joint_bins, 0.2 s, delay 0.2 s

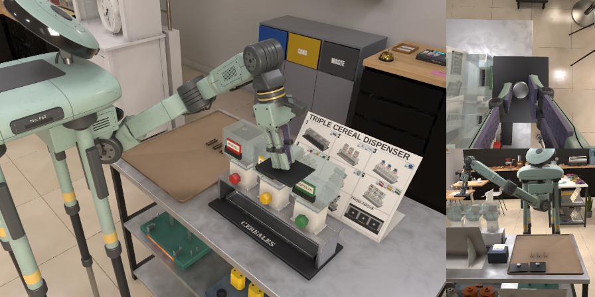R joints 42 120 69 54 80 103 -15, 381 -611 392, 0 -35 -94, -100 -1 0, 24. Torso joints 612. Base. Camera -237 -1031 892, 59 60 -54, 72 -70 0

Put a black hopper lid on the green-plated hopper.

128 128 128 128 128 128 128 32 128 128 127 128
